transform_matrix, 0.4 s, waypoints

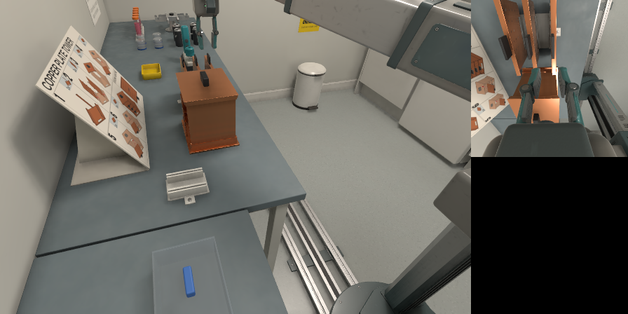R 433 -787 212, 2 0 -100, -100 0 -2, 29. Base. Camera 583 58 480, -21 -72 -66, -96 28 0
matrix: -0.002 -1.000 0.021 0.433 -1.000 0.002 0.004 -0.787 -0.004 -0.021 -1.000 0.212; gripper: 0.029
base: 0.000 0.000 0.000

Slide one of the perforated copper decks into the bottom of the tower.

matrix: -0.002 -1.000 0.028 0.426 -1.000 0.002 -0.002 -0.817 0.002 -0.028 -1.000 0.158
